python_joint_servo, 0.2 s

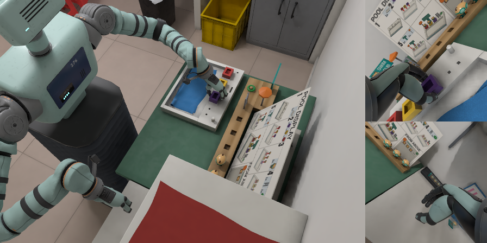R joints 32 73 -23 137 80 -100 92, 424 -263 151, 0 0 -100, 100 0 0, 24, tips 12 21 104, 18 58 105, 4 58 105. L joints 24 48 -16 112 61 -91 60, 505 295 48, -1 0 -100, -100 2 1, 31, tips 13 -17 104, 18 -61 105, 3 -61 105. Torso joints 235. Base. Camera 755 -372 1056, -27 43 -86, 90 44 -6
right.servo_j([0.563, 1.275, -0.394, 2.398, 1.388, -1.750, 1.605])
right.gripper.move(0.024)
right.move_thumb(0.012, 0.021, 0.104)
right.move_index(0.018, 0.058, 0.105)
right.move_middle(0.004, 0.058, 0.105)
left.servo_j([0.422, 0.842, -0.271, 1.950, 1.062, -1.591, 1.042])
left.gripper.move(0.031)
left.move_thumb(0.013, -0.017, 0.104)
left.move_index(0.018, -0.061, 0.105)
left.move_middle(0.003, -0.061, 0.105)
torso.move(0.235)
base.move(0.000, 0.000, 0.000)

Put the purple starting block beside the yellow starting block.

right.servo_j([0.564, 1.274, -0.394, 2.397, 1.388, -1.751, 1.605])
right.gripper.move(0.025)
right.move_thumb(0.013, 0.020, 0.104)
right.move_middle(0.004, 0.058, 0.106)
left.servo_j([0.420, 0.841, -0.271, 1.948, 1.059, -1.587, 1.039])
left.gripper.move(0.035)
left.move_thumb(0.013, -0.015, 0.104)
left.move_index(0.018, -0.063, 0.105)
left.move_middle(0.003, -0.064, 0.105)
